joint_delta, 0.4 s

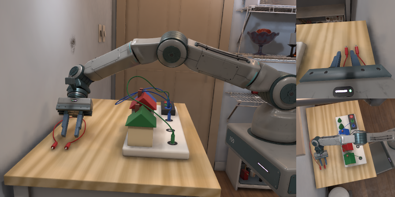R joints 8 67 -20 51 63 85 59, 741 -36 40, 8 71 -70, 99 -11 0, 30. Torso joints 502. Base. Camera 608 735 352, -14 -96 -24, -99 13 5

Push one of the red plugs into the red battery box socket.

R499500500503500496497500 B500500500
